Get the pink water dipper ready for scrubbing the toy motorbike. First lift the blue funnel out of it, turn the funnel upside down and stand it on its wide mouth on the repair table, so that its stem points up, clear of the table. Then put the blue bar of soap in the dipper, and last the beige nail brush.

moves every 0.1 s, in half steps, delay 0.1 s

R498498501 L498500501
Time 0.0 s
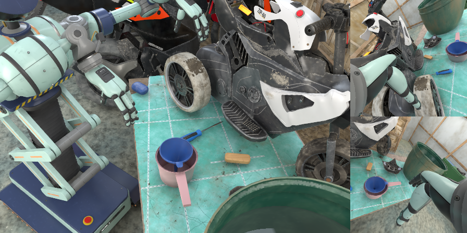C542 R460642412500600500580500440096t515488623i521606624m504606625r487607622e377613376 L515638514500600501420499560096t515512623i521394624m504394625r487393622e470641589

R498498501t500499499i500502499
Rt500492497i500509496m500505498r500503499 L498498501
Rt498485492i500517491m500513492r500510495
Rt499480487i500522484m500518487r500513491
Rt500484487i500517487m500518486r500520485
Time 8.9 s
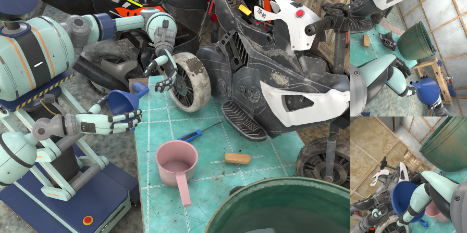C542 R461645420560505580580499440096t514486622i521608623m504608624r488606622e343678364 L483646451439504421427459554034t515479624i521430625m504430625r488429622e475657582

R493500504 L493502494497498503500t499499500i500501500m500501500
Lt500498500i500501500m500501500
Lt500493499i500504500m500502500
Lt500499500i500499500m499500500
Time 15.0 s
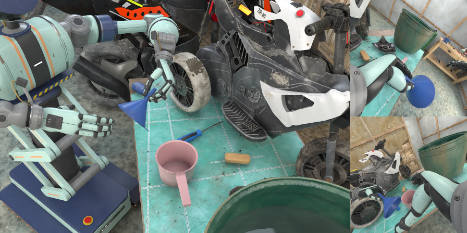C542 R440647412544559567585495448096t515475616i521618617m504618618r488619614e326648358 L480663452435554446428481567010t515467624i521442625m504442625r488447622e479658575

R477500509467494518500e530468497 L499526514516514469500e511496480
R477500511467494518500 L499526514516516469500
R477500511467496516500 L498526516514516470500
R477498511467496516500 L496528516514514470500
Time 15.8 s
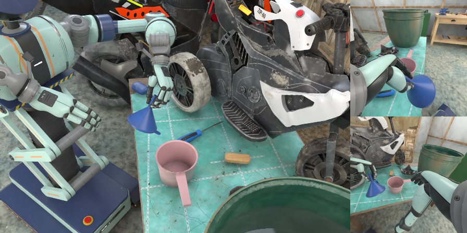C542 R429650414518594530591496458096t515475616i521618617m504618618r488619614e338633358 L481678459460588475440496580010t515467624i521442625m504442625r488447622e480656573

R476510490467496518500 L496528516516514471500
R474516471468494519500 L494528515516514471500
R476522457471494517500 L497528514514514470500
R480522458478496513500 L496530516514516468500
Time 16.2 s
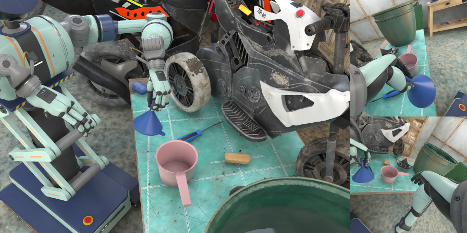C542 R423654407504600507592499462096t515475616i521618617m504618618r488619614e340630359 L482685462480597489449499586010t515467624i521442625m504442625r488447622e480657572

R487516468485498509500 L496536516516516471500
R492506483 L495554513512512476500
L495572511509508482500
R500498502498500500500 L496564507505504489500e500520492
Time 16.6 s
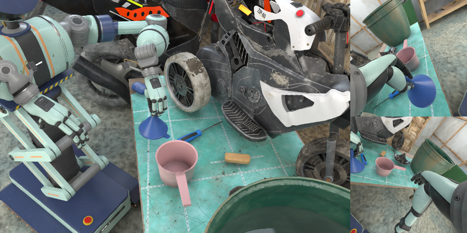C542 R421656402500600501593500463096t515475616i521618617m504618618r488619614e338631359 L482697466498600500457500590010t515467624i521442625m504442625r488447622e480660572

L497542503501502496500
L498518501
L498506501
hold
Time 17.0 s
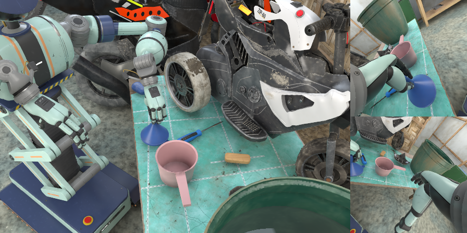C542 R422656402500600500593500463096t515475616i521618617m504618618r488619614e338631359 L482703466500600500458500591010t515467624i521442625m504442625r488447622e479661572

hold
L500508502t501488496m500505497
L499520504498500501500
L499524504
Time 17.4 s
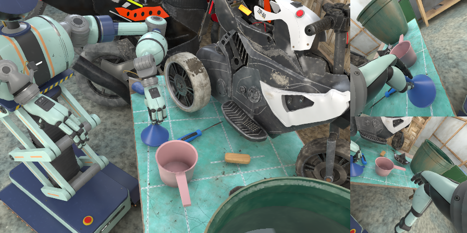C542 R422656402500600500593500463096t515475616i521618617m504618618r488619614e338631359 L482705466500600499458500591010t515467624i521442625m504442625r488447622e479662573

L497522503498500500500t501491497i500506498m500504498
L497514503498500500500t500497499i500502499m500501499
Lt500501500i500499500m500499500
Lr500499500
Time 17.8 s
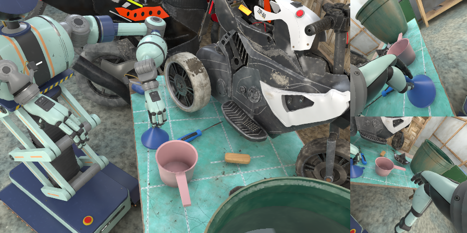C542 R422656402500600500593500463096t515475616i521618617m504618618r488619614e338631359 L482709466499600498458501591012t515468624i521441625m504441625r488447622e478663574

Lt500501500i500499500m500499500r500498500
Li500499500m500499500
Lt500503500i500497500m500497500r500496500
Lt500507500i499492500m500492501r500491500
Li499491500m500492501r500491500
Lt500503500i500494500r500490500
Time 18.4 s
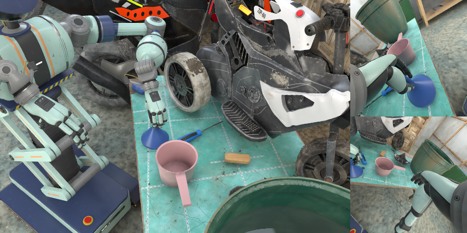C542 R422656402500600500593500463096t515475616i521618617m504618618r488619614e338631359 L482709466499600498458501591023t515473624i521435625m504435625r488440621e478663574

Lm500498500r500493500
hold
L498494500r500498500
L498480500
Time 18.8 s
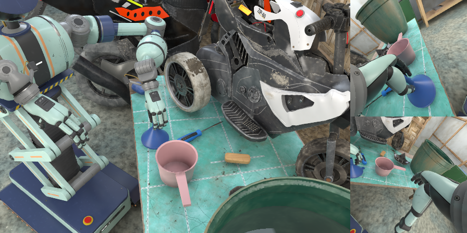C542 R422656402500600500593500463096t515475616i521618617m504618618r488619614e338631359 L482709466499600498458501591028t515475624i521431626m504432625r488432622e478663574

L498462501t500501500i500499500m500499500r500498500
L499434504500502500500
L498410510500506500500m500499500
L490406531502516499500t500503500i500498500m500497500r500498500
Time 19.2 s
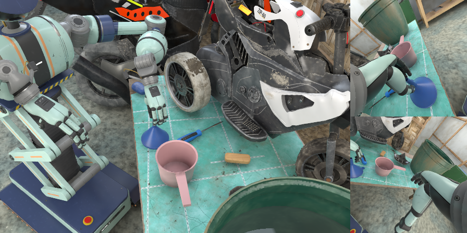C542 R422656402500600500593500463096t515475616i521618617m504618618r488619614e338631359 L482698467499600498459501591030t515475624i521430626m504431626r488430622e479658574

L483408551503526497500t500502500i500499500m500499500r500499500
R497498503 L481412559503530497500t500504500i500496500m500496500r500496500
L482412562503532497500t500501500i500499500m500499500r500499500
L482414562503534497500t500504500i500496500m500496500r500496500
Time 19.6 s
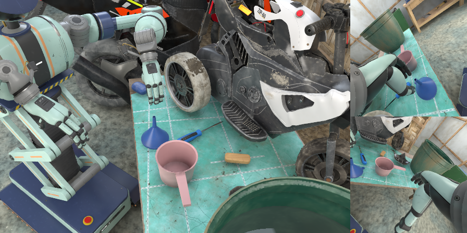C542 R422656403500600500593500463096t515475616i521618617m504618618r488619614e338631359 L479678478502600500478500597035t515478624i521428626m504428626r488427622e474649584

L482414564504534499500t500501500i500499500m500499500r500499500
L482414564504534499500t500504500i500496500m500496500r500496500
L481416565505534497500t500501500i500499500m500499500r500499500
L480432571505534497500t500504500i500496500m500496500r500496500
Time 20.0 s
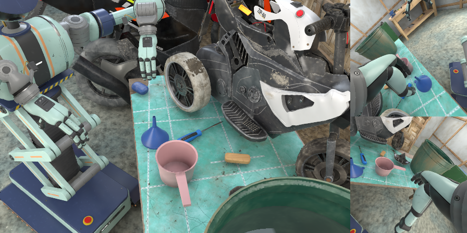C542 R422656402500600500593500463096t515475616i521618617m504618618r488619614e338631359 L475659491505600502504498600041t515481624i521425626m504425626r488424622e469644591

L478456579502536499500t500501500i500499500m500499500r500499500
L477498583502534500500t501504500i500496500m500496500r500496500
L477540583501528502500t501501500i500499500m500499500r500499500
L481568578501524504500t500504500i500496500m500496500r500496500e429492554
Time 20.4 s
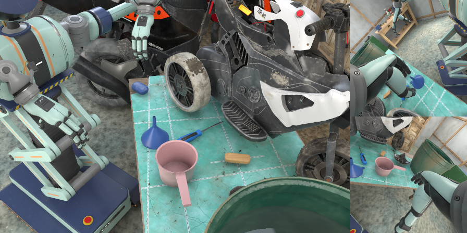C542 R422656402500600500593500463096t515475616i521618617m504618618r488619614e338631359 L470654509507600502530496595047t515484624i521422626m504422626r488421622e455640604

Re506500501 L482578570501520504500t500501500i500499500m500499500r500499500
L483582566499520504500t500505500i500496500m500496500r500496500
L483584566500520502500t500501500i500499500m500499500r500499500
L481584565500518502500t500504500i500496500m500496500r500496500
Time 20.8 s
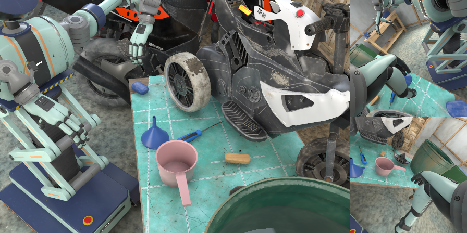C542 R422656402500600500593500463096t515475616i521618617m504618618r488619614e338630359 L467672524504600501545497589053t515487624i521419626m504419626r488418622e435638615

L482582564500518502500t500501500i500499500m500499500r500499500
L483582566501520502500t500505500i500496500m500496500r500496500
L483582566501520502500t500502500i500499500m500499500r500499500
L484582564500518502500t500505500i500496500m500496500r500496500
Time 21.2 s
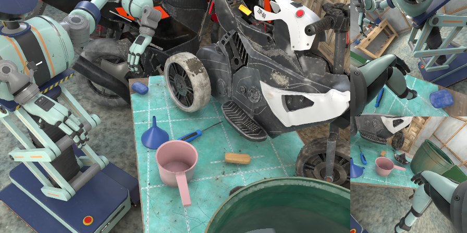C542 R422656402500600500593500463096t515475616i521618617m504618618r488619614e338630359 L463691538501600500558499581060t515490624i521416626m504416626r488415622e424635618

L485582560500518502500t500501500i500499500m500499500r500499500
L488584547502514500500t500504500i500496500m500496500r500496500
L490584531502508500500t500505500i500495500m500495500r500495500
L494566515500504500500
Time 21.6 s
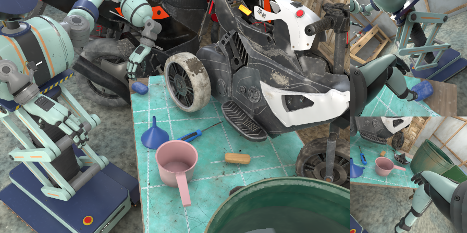C542 R422656403500600500593500463096t515475616i521618617m504618618r488619614e338630359 L461710549500600500567500574066t515494624i521412626m504413626r488412622e424634618

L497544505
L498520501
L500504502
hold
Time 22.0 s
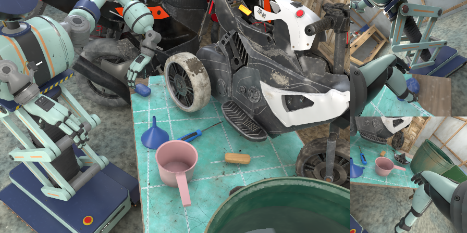C542 R422656402500600500593500463096t515475616i521618617m504618618r488619614e338630359 L460719550500600500568500573073t515497624i521409626m504409626r488408622e426634618

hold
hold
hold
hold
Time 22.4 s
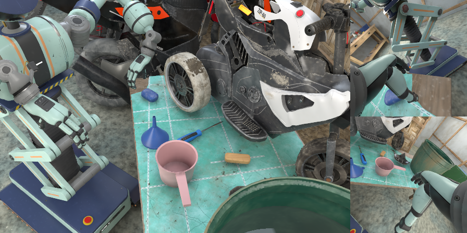C542 R422656402500600500593500463096t515475616i521618617m504618618r488619614e338630359 L460719550500600500568500574073t515497624i521409626m504409626r488408622e426634618

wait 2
L502498499497502497500
L508494494493504494500
L518492484488508489500
L530494472485510484500
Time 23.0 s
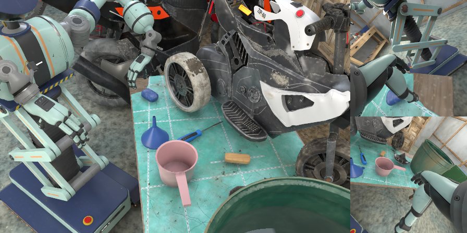C542 R422656402500600500593500463096t515475616i521618617m504618618r488619614e338630359 L462718548503600496569501572073t515497624i521409626m504409626r488408622e426635618

L541498461485506484500
L545502453487502486500
L534504463492500492500
L520504476497498495500
